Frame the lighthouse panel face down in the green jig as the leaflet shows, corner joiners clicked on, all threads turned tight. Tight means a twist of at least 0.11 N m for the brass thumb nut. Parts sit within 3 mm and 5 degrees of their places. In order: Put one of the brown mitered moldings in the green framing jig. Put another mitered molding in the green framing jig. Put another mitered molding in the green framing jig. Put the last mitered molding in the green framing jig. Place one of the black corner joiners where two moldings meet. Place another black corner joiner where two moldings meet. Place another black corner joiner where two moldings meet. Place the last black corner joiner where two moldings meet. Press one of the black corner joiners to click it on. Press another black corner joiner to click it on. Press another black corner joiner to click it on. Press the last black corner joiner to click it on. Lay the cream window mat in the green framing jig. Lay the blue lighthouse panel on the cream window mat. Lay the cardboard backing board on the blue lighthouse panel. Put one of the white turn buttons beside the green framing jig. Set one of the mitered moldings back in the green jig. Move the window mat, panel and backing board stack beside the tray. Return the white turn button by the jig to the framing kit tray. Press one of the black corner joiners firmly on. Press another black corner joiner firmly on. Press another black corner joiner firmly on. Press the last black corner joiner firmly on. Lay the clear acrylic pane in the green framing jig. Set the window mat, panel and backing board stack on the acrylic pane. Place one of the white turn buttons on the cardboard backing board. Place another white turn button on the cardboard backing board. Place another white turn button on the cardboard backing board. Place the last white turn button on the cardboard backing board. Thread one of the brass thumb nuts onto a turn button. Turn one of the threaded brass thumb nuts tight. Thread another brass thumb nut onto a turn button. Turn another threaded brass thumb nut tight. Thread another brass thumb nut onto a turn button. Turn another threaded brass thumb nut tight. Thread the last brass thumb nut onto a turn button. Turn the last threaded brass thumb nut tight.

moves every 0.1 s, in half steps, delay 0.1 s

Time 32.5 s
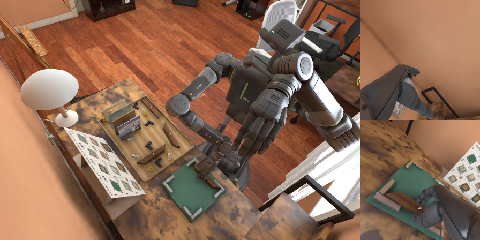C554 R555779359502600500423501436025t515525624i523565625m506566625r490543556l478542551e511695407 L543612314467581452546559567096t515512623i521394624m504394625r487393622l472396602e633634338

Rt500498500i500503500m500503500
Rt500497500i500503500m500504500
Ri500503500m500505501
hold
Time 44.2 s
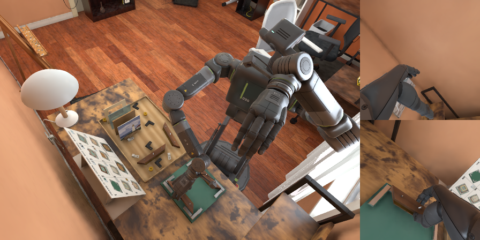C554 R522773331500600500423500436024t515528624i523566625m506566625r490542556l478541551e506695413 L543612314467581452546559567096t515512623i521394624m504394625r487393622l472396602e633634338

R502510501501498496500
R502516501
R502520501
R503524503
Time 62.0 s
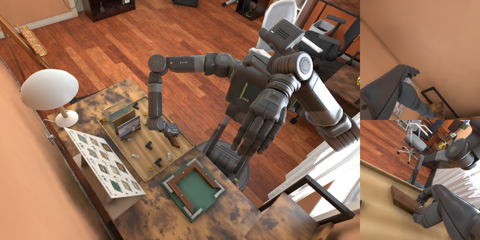C554 R506783423500600500588500547026t515526624i524567626m507567626r490540566l479539560e486692471 L543612314467581451546559567096t515512623i521394624m504394625r487393622l472396602e633634338

Rt500502500i500499500m499498499
Rt501507498i499498499m499497498r500500499l500500499
Rt501512497i499496498m500495498r500500497l501500497
Rt501512497i499495498m500495498
Ri499494498m500494498r500500497l501501497
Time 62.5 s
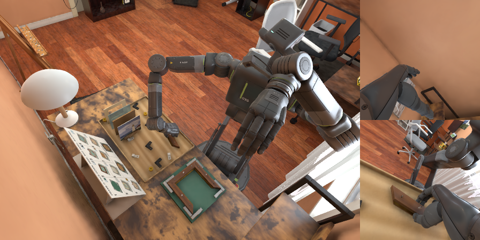C554 R506783423500600500588500547024t515527624i524566625m506566625r490540564l479539558e486692471 L543612314467581452546559567096t515512623i521394624m504394625r487393622l472396602e633634338

Rr500500497
Rl500500498
Rr500500497l500500498
hold
Rr500501497l500501498
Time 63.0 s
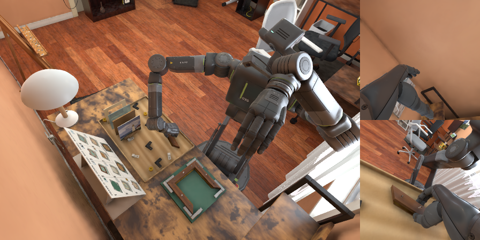C554 R506783423500600500588500547024t515527624i523565625m506565625r490540559l479540554e486692471 L543612314467581451546559567096t515512623i521394624m504394625r487393622l472396602e633634338

R502482501
R502452501e498474511
R505430494500502500500r500501498l500501499e498468517
R510424485500506500500
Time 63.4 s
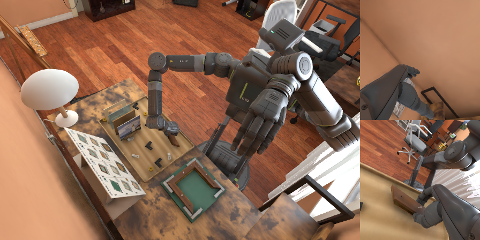C554 R506775423500600499588500547024t515527624i523565625m506565625r490541557l478541552e486688473 L543612314467581451546559567096t515512623i521394624m504394625r487393622l472396602e633634338

R522438463500516500500
R534462431500528500500r499501499l500501499
R545482409501536498500
R550494400501540498500e498506435
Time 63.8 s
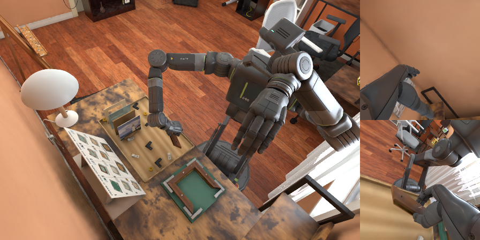C554 R511767414500600499594500534024t515527624i523565625m506565625r490542556l478542551e486686472 L543612314467581451546559567096t515512623i521394624m504394625r487393622l472396602e633634338

R550498400500542500500
R550498400499542502500
R550496400497542500500
R550496400498542499500e508508436
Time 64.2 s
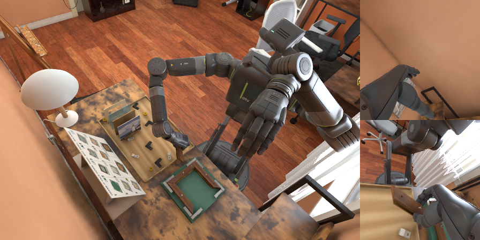C554 R520767394500600501600500507024t515527624i523565625m506565625r490543556l478542551e486688459 L543612314467581452546559567096t515512623i521394624m504394625r487393622l472396602e633634338

R550498400498542499500e511504435
R548498399499542502500t500511497i500495499e514504435
R550496400499542502500e517502435
R550498400497542500500e521502431
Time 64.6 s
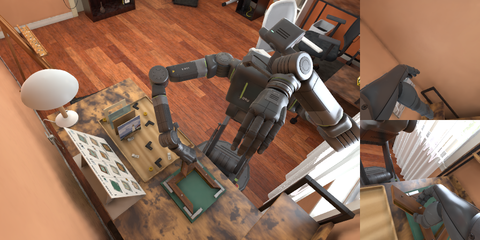C554 R531767371500600501597500475023t515527624i524565625m506565625r490543556l478542551e489690442 L543612314467581452546559567096t515512623i521394624m504394625r487393622l472396602e633634338

R550498400497540500500e525498429
R548498399497542500500
R550496400497542500500
R550496400499542502500
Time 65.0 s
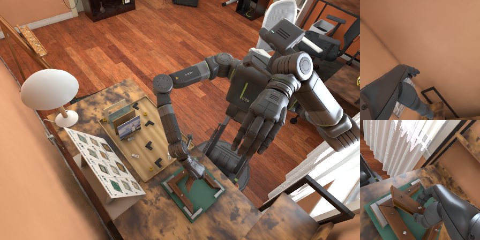C554 R539767353500600500587500451023t515527624i524565625m506565625r490543556l478542551e493689431 L543612314467581452546559567096t515512623i521394624m504394625r487393622l472396602e633634338

R549498402500540500500e547484419
R547498400500542500500
R542508412497536500500
R531526437496526502500
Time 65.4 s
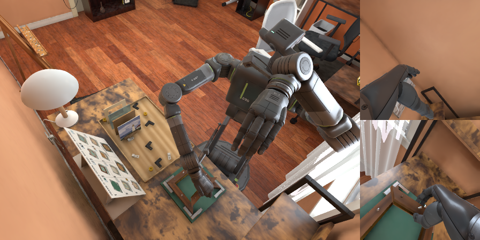C554 R550768331501600501569500427023t514527624i524565625m506565625r490543556l478542551e505687412 L543612314467581452546559567096t515512623i521394624m504394625r487393622l472396602e633634339

R516532466499516502500
hold
R498504499
hold
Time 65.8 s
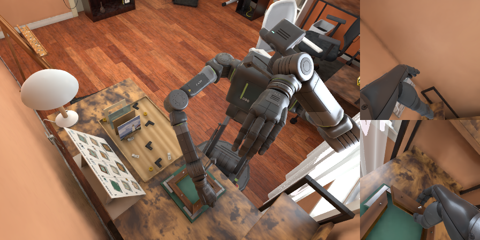C554 R552772327500600501563500422023t514527624i524565625m506565625r490543556l478542551e509689408 L543612314467581452546559567096t515512623i521394624m504394625r487393622l472396602e633634339

hold
hold
R502498501499500502500
R505502504
R509508508502498501500
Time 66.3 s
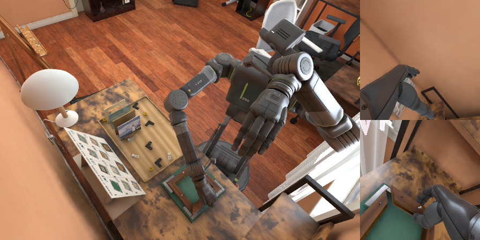C554 R552772327500600500563500422023t514527624i524565625m506565625r490543556l478542551e509688408 L543612314467581452546559567096t515512623i521394624m504394625r487393622l472396602e633634339

R509516508
R506520505
R503522503
R502524501e508516497
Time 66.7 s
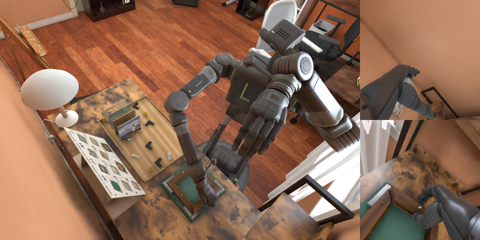C554 R553775328499600501564501423023t514527624i524565625m506565625r490543556l478542551e509690407 L543612314467581452546559567096t515512623i521394624m504394625r487393622l472396602e633634338

R502520501
R502512501
Rm500498500
Rt500514497
